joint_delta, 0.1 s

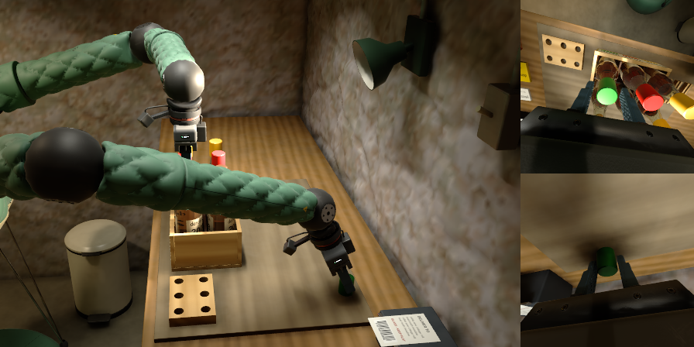R joints -63 135 40 79 102 -44 32, 986 -493 42, 42 -3 -91, 7 100 0, 36. L joints 108 -1 -89 86 -72 92 -97, 653 -308 251, 0 0 -100, 7 100 0, 47. Torso joints 522. Camera 582 -1369 756, 20 88 -43, 98 -21 3

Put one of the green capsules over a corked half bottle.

R500500500500500500500494 L500500500500500500500509
